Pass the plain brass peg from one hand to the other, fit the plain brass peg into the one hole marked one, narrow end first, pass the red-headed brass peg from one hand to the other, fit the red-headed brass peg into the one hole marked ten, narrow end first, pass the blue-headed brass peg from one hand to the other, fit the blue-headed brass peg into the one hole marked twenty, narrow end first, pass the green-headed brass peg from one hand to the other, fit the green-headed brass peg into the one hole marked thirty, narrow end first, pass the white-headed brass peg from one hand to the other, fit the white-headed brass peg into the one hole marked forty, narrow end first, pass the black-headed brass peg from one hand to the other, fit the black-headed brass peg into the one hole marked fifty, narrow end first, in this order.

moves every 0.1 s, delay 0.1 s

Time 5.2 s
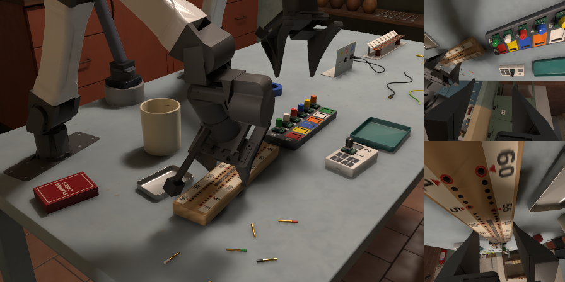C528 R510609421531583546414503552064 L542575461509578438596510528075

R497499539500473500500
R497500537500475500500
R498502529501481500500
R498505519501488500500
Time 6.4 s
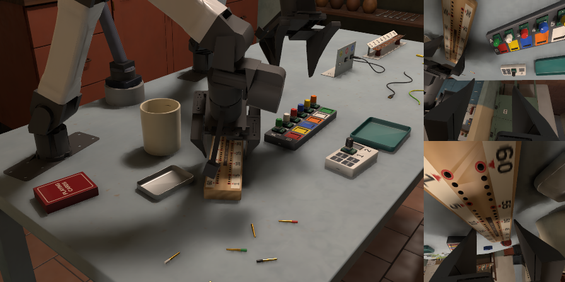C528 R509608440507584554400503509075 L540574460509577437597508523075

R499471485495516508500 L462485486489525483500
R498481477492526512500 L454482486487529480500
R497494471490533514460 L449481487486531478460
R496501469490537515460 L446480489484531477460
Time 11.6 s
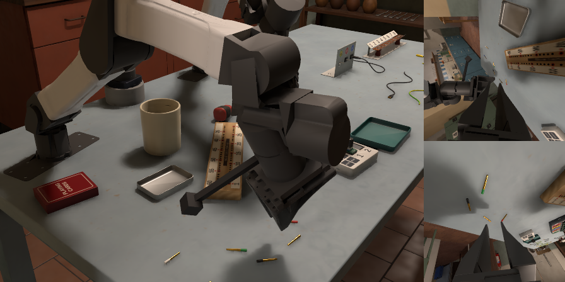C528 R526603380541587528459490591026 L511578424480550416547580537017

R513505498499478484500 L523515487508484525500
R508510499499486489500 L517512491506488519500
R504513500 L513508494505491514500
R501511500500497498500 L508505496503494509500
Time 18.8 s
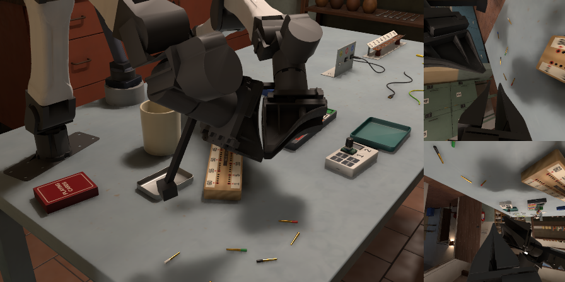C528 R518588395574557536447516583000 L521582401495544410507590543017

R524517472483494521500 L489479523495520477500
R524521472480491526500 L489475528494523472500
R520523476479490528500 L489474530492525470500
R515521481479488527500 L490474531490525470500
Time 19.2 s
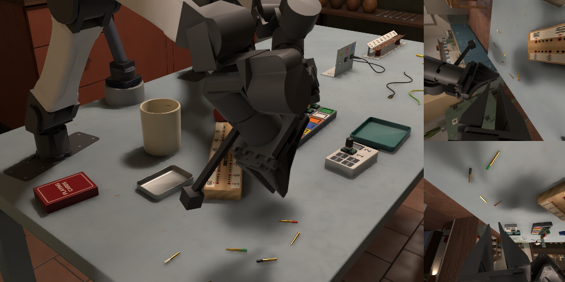C528 R527594384552582525436518574020 L517574410485541410544584531017

R510519486480487525500 L491475531489525470500
R504522493484487523500 L493477530489523471500
R501523497488489519500 L495478528488521473500
R499523500494493513500 L496482524489517478500
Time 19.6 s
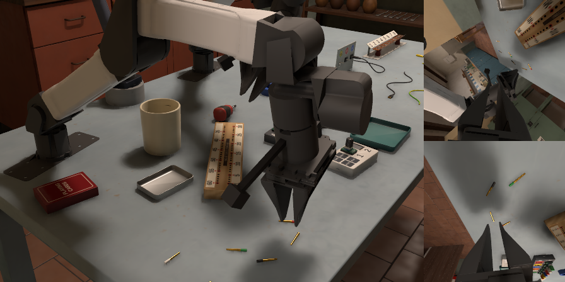C528 R532601379522597508420514559020 L514565421471537412578562501017

R498519501498497507500 L497486520491514482500
R497513502 L497490514494510487500
L498493509496507492500
L498496506497504495500
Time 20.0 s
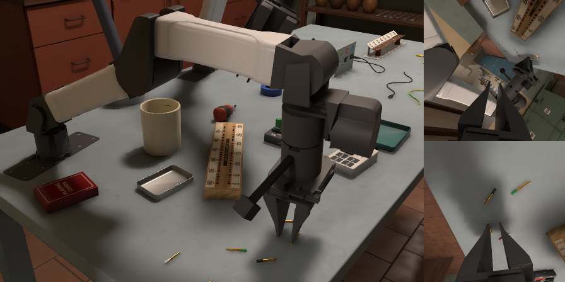C528 R531608379513599506417508555020 L513561428464535413588543481017

L498497504498503496500
hold
L500499502499501499500
hold
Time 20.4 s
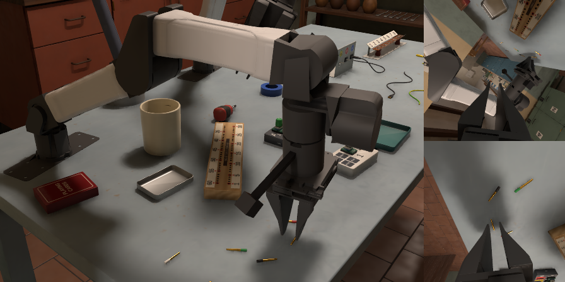C528 R531608380513599506417508555020 L513560429463534414589539477017

hold
R503503498499500500494
R504508498
R502512499
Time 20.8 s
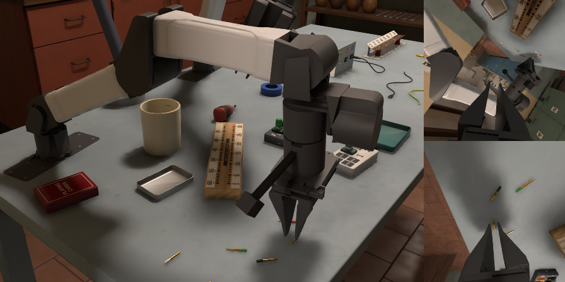C528 R532609379513599505417508555014 L513560429463534414589539477017

R501510500
R500507500
hold
hold
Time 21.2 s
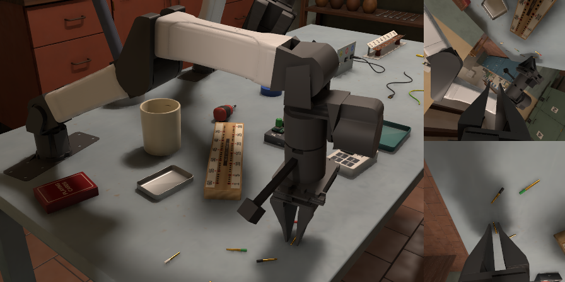C528 R532611379513599505417508555014 L513560429463534414589539477017

R500505500500500500486
hold
hold
hold
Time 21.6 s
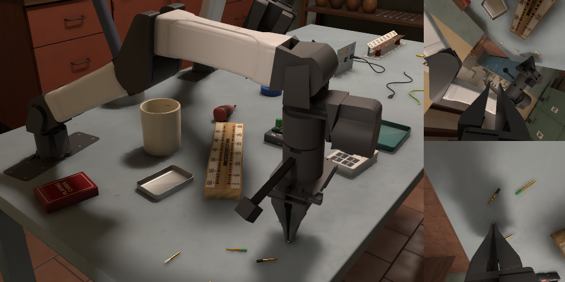C528 R531611380512599506417507555002 L513560429463534414589539477017

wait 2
R505495498500500498500
R504486500502501497500
R501475508509505491500
R494473517518510487500
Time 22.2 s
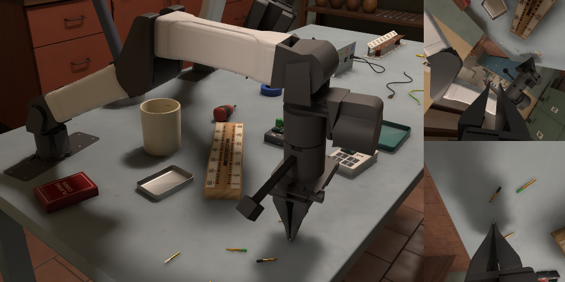C528 R532608379514599506417508556002 L513560429463534414589539477017

R489469526524513482500
R486467531527514479500
R482467537528513478500
R478466540529512478500
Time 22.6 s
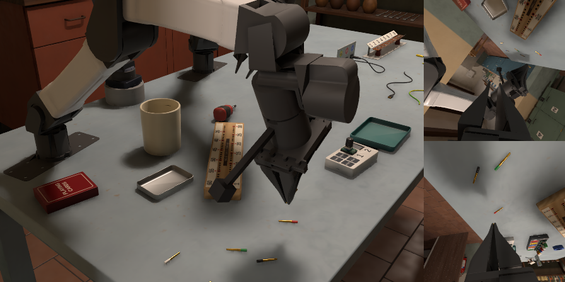C528 R528598388536589529428506569002 L513560429463534414589539477017

R474467542528510479500
R472470543526508480500 L500499498
R473476538522506483500 L501502490500500499500
R476482531518504486500 L503506479
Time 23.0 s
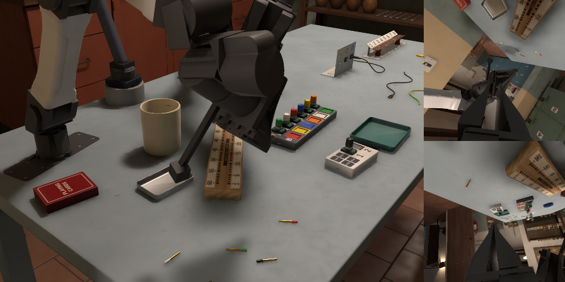C528 R519586404562560550439497579002 L513560429463534414589539477017

R481488524514502490500 L503514470501500499500
R486492518510501493500 L499519468
R491496512506501496500 L496520474501500499500
R494498508504500498500 L494517483501500499500
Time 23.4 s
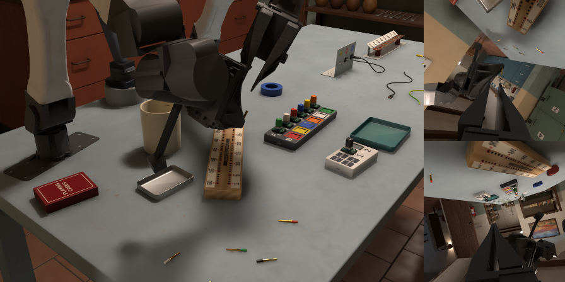C528 R511580413572540557441490580002 L513564419463534414590538477017

R496499505502500499500 L496511492
hold
L499503499
hold
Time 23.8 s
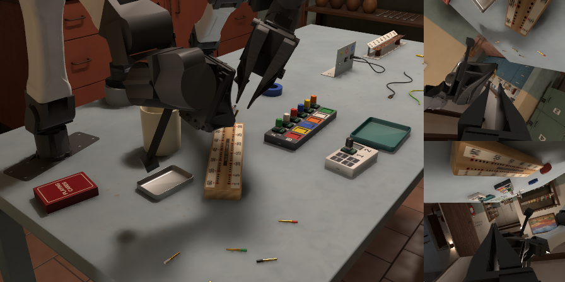C528 R509580416573537558441489580002 L512568415463535414590537477017

hold
L496506500501500500496
L493510500
L492512500
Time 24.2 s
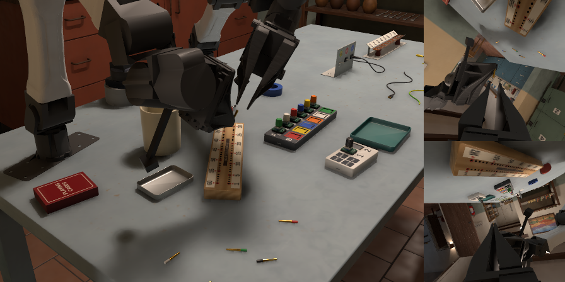C528 R509580416573537558441489580002 L512568415463535414590537477016

L494508500501500500500
L497504499
L499501499
hold
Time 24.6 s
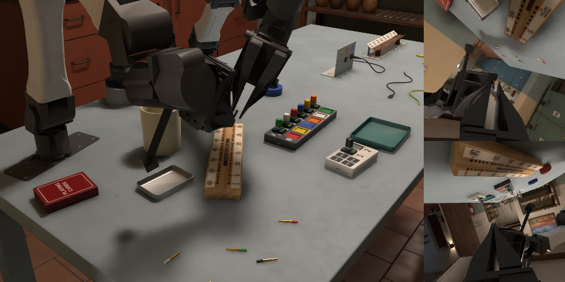C528 R509580416573537558441489580002 L509572415463537415590538477013

L500501500500500500487
hold
hold
hold
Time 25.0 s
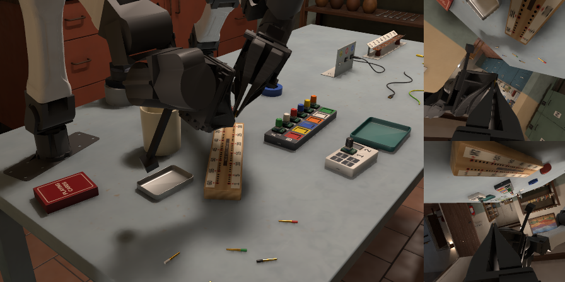C528 R509580416573537558441489580002 L509572415463536415590538477003

L500501500
hold
hold
R500499500501500499514
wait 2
R501499500
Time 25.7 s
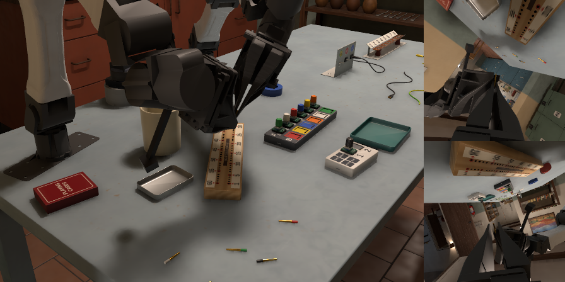C528 R509580416573536558441489580016 L509572415463536415590538477003

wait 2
R497501497500500501500
R491504492499500502500
R490512485499501509500 L502500498501498499500
R496523478498503519500 L503498496503495498500
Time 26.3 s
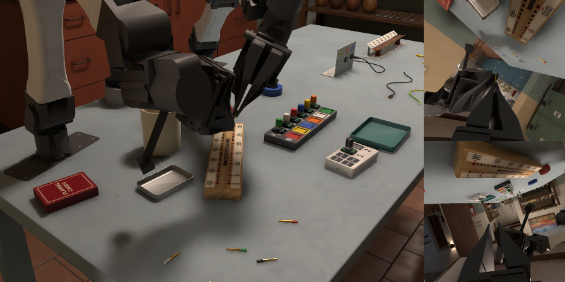C528 R507581414572538558442488580016 L509572415463536415590537477003

R504531474497506528510 L503505492506490495500
R509535472495510532500 L500520486510482490500
R512535474494512532500 L496533485513476486500
R511533477493513529500 L494538488514473482500
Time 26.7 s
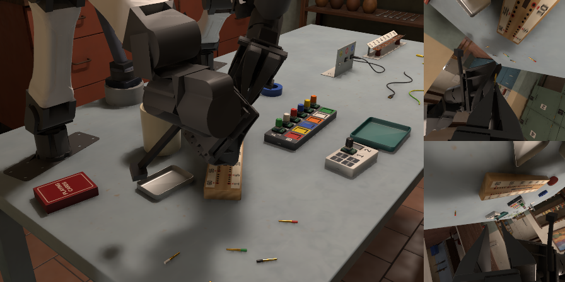C528 R509592404559564550456474586026 L509576411481547414595530495003

R510528481493512524500 L494538495513475482500
R508522486494511519500 L495536500510480484500
R506516490495508514500 L495532502506487489500
R504511493497506510500 L498525501503493494500
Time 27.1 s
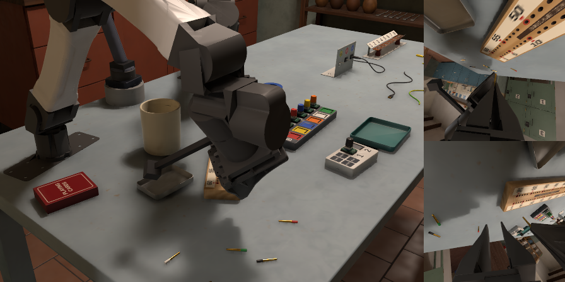C528 R513601397546581537476471593026 L507589409515559421596509525003

R502507496498504506500 L499516500
L499508499
hold
hold
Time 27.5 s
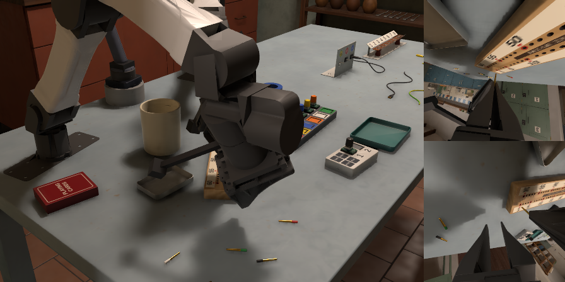C528 R514604396540586532484472595026 L506596409522560423595503531003

hold
L500501501
L500503502
L500503502
L500502500
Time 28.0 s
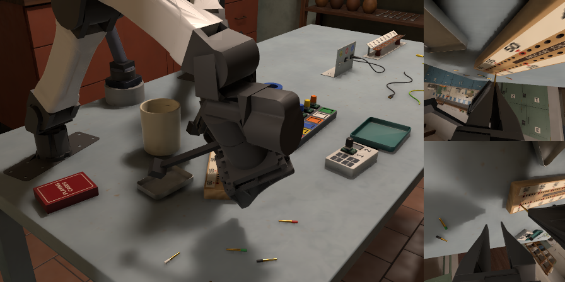C528 R514604396540586532484472595026 L506597410522560424595503531003

L501502499
L501501500
L499501500
L500502500
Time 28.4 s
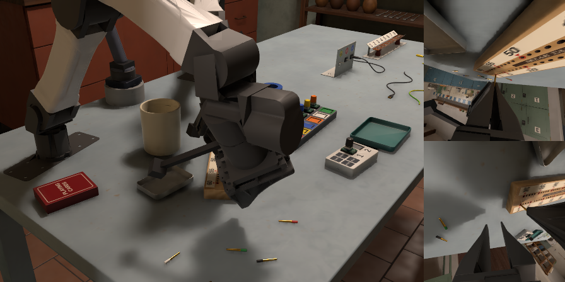C528 R514604396540586532484472595026 L506598410522560423595504531003

L501502501
L499501501
hold
hold
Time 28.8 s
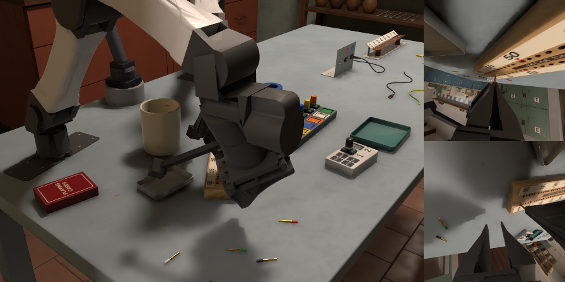C528 R514604396540586532484472595026 L506599410522560423595504531003

hold
L500502500501500500500
L500504500502500500500
L500506499
L500509501502500500500
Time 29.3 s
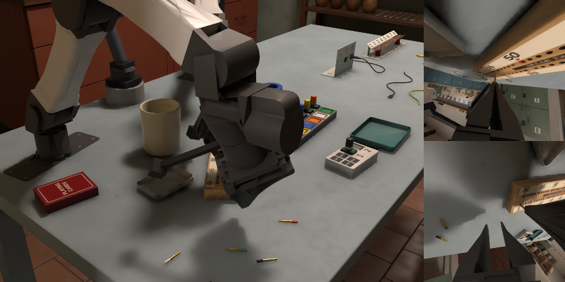C528 R514604396540586532484472595026 L506600410522561424595503530003

L499516508506500500500
L498524516511500501500
L499532523515500501500
L498539530518501501500
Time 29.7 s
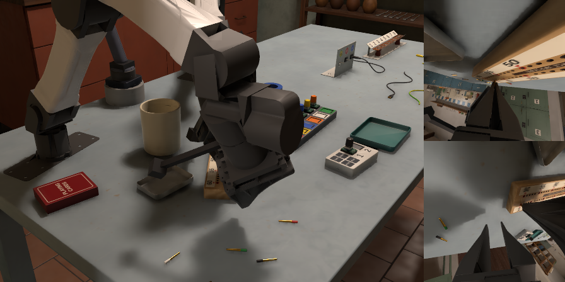C528 R514604396540586532484472595026 L506602410522562425595503530003

L499540532519501501500
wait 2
L499534528517500501500
L499522519511500500500
L500508508505500500500
L501501503502500500500
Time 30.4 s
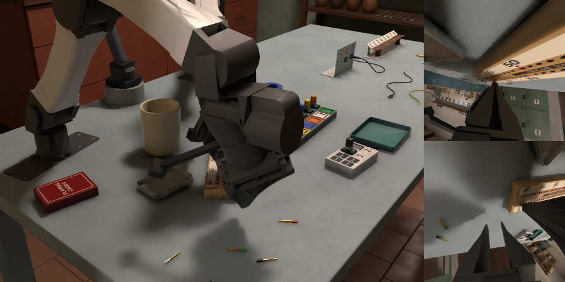C528 R514604396540586532484472595026 L506602410522562425595503531003

L499496499499500500500
L499497499
L500497499499500500500
hold
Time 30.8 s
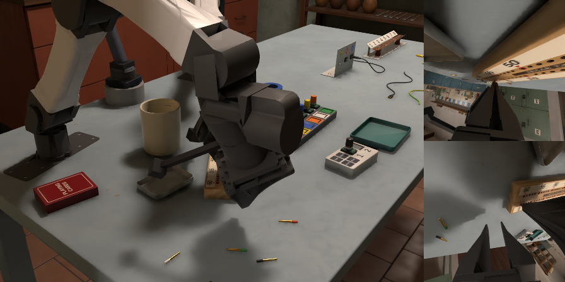C528 R514604396540586532484472595026 L506601410523562425595503531003

hold
L500498499499500500510
hold
L500498499
hold
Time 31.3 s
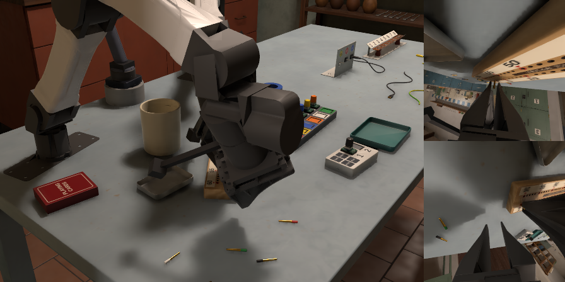C528 R514604396540586532484472595026 L506601410523561424595503531013

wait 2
R505500498498502502500 L500492500
R512499496495505506500 L500484501500501501500
R520498493489509511500 L502479506502507504500
R528496491484514515500 L505478514504517508500
R531497492482516515500 L508479524505525513500
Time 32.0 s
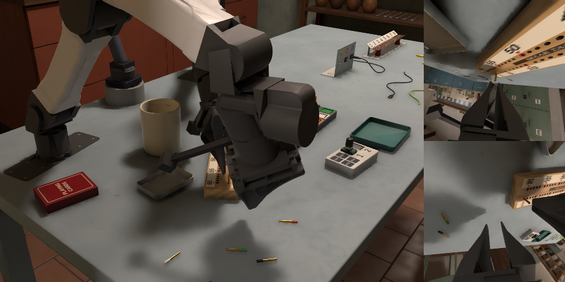C528 R518604394535591523492478597026 L507596410519562424596505528013

R530501494482517512500 L509478530503530516500
R522508498486513508500 L507477534500531517504
R512513500491508504500 L504477535497528517500
R504513501 L504478532496522515500
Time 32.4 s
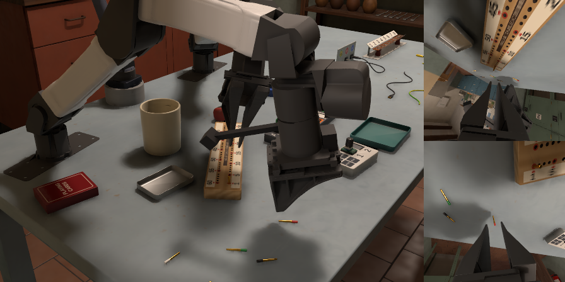C528 R529604391523597496513501599026 L510588420480565426597522493017

L503479527495517512500
R500504500 L502483520496513509500
L501488514497508506500
L501492509498505504500
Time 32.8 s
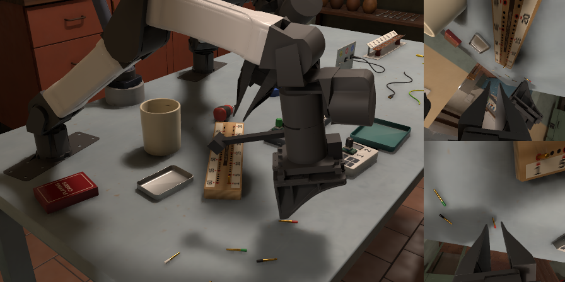C528 R530608392521597493516504599026 L511581430452555431588537468017

hold
hold
hold
R500506500500500500490
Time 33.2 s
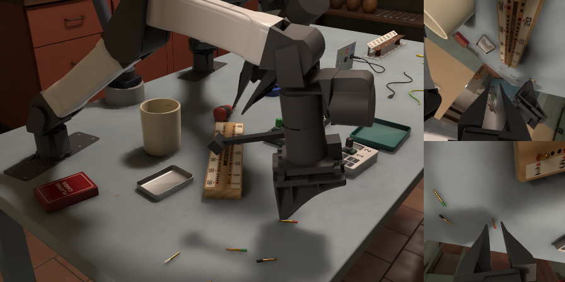C528 R530608392521597493516504599026 L511579432448552433585539464017

R500511500500501500500
R500513500
R501510500
R501506499
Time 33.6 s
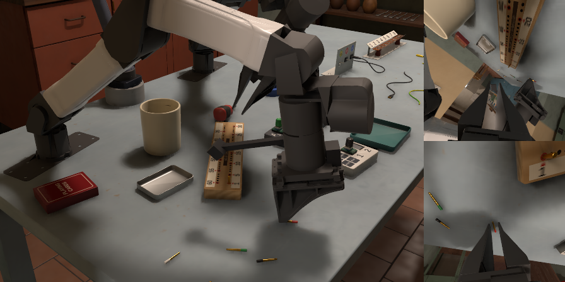C528 R530611392521598493517504599016 L511579432448552433585539464017

R501504499500500500484
hold
hold
hold
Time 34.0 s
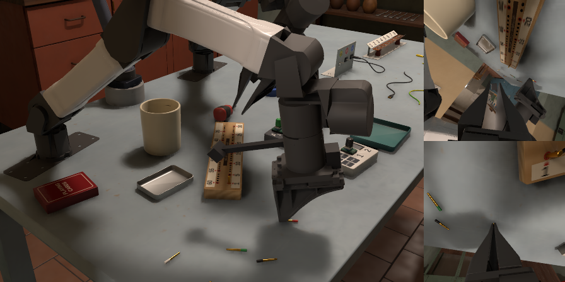C528 R530611392521597493516504599001 L511579432448552433585539464017

R501502500
R501493501
R500482503502498497500
R495470514508493489500
R489460528514488480500
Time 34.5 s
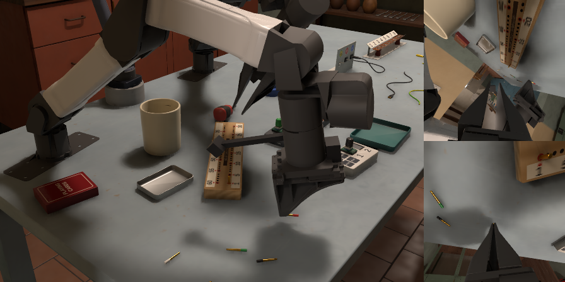C528 R530607392524597495515502599001 L511579432448552433585539464017

R482457539516483473500
R477462545516480469500
R473470550514479468500
R470476553512479469500
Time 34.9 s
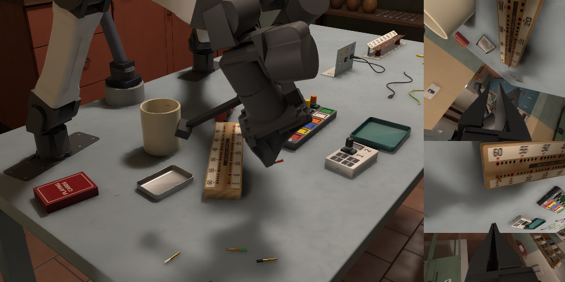C528 R523592407554581522489481598001 L511579432448552433585539464017

R470484549509482473500 L502494500498503502500
R473490545507485477500 L505490500496506505500
R478494535505488482500 L505488500493509508500
R484495525503491487500 L504491500493510509500
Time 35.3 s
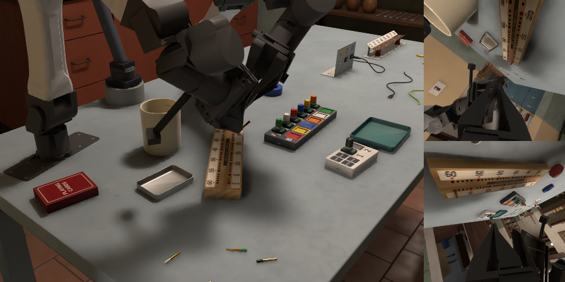C528 R514586424569559542463478590001 L512577432444549433583540460017

R489496516502494491500 L498497499495508507500
R492498510501497494500 L494503498498504505500
R496499505 L496504499
hold
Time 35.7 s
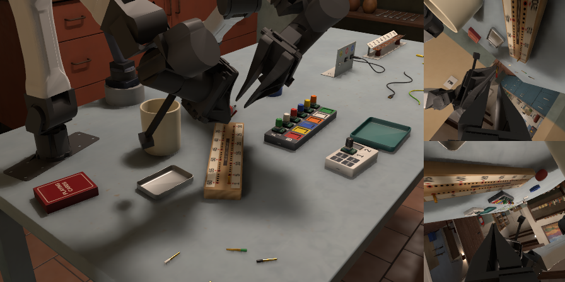C528 R509585431572548550453481586002 L512576431434538436574544450017

L499501500500501500500
hold
hold
L496505499501500502496
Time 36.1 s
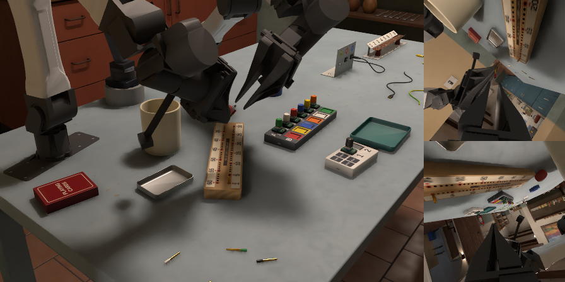C528 R509585431572548550453481586002 L512576431433538436574544449017

L493510499501500503500
L492511499
L492508498
L494504498
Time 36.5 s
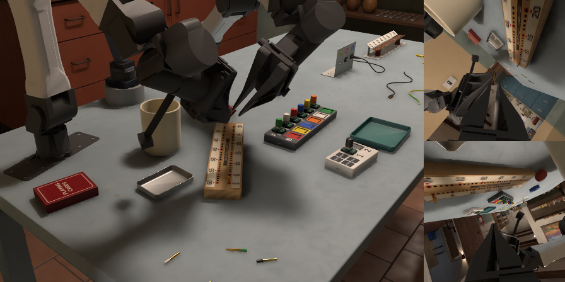C528 R509585431572548550453481586002 L510579431432537436573547450013

hold
hold
L500499500
L500499500500500500487
hold
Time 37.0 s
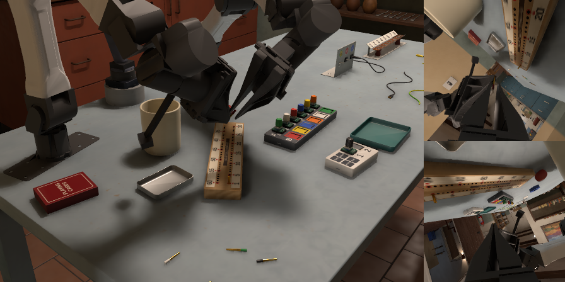C528 R509585431572548550453481586002 L508580430432537436573547450013

hold
hold
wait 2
R500500501500499500514
hold
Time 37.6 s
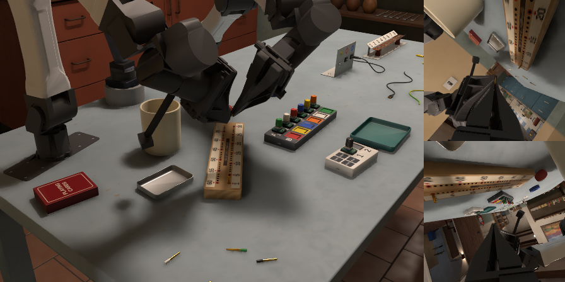C528 R509585431572547550453482586002 L508580430432537437572547450003

hold
hold
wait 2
R496500497 L502499499501499499500
R490501491500500501500 L504498498503497496500
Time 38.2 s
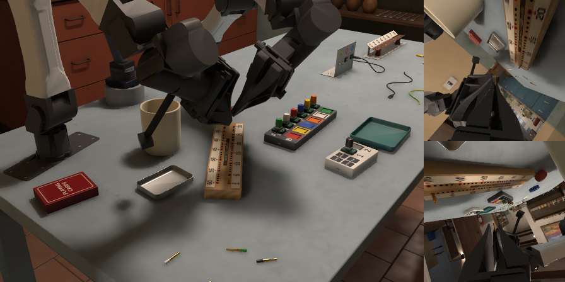C528 R509585431572547550452482586016 L508580430432537437572547450003

R490502479498501504500 L503503495507492492500
R496503465494502508500 L499513491512487487500
R503506453491502512510 L496522489515483482500
R507509446489501516500 L495524490516480478500
